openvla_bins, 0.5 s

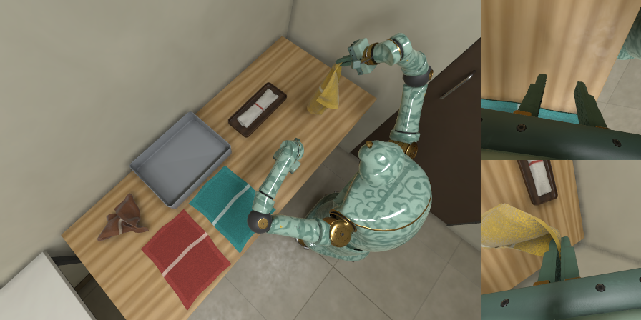R 387 -379 924, -45 -17 88, -57 -70 -43, 3. L 197 36 1103, 1 35 94, 73 64 -25, 39. Base. Camera 1180, -2 -33 -94

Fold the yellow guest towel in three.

128 128 128 128 128 128 0 128 128 128 128 128 128 91 128 130 128
